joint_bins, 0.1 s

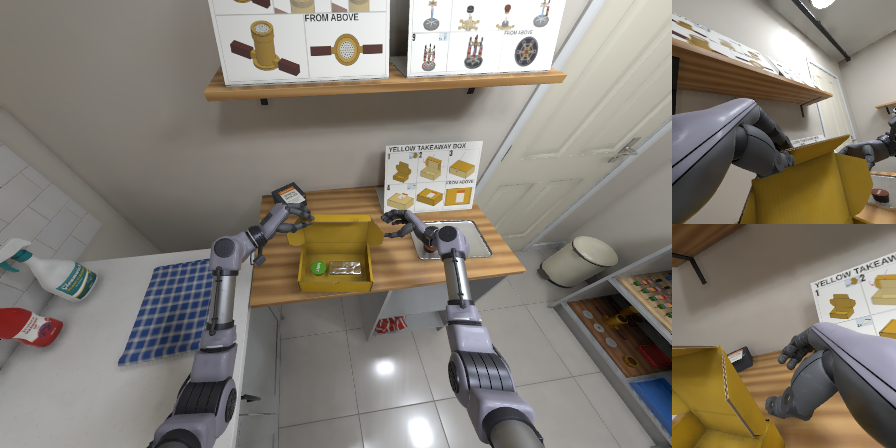R joints 41 9 62 64 -55 3, 732 -174 165, 15 84 -51, 98 -7 18, 50, tips 15 14 124, 23 79 126, 5 79 125, -14 80 122, -35 79 109. L joints 31 5 86 81 -54 -36, 673 82 265, 33 -82 -46, -58 21 -79, 0, tips 15 -40 124, 21 -53 126, 5 -53 125, -11 -52 122, -28 -49 109. Torso joints 652. Base. Head 0 50. Camera 237 0 766, 64 0 -77, 0 -100 0

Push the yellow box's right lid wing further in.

121 124 140 120 128 135 133 128 128 128 128 128 128 128 128 128 128 128 128 128 128 128 128 128 128 128 128 128 0 128 128 128 128 128 128 128 128 128 128 128 128 128 128 128 128 128 128 128 128 128
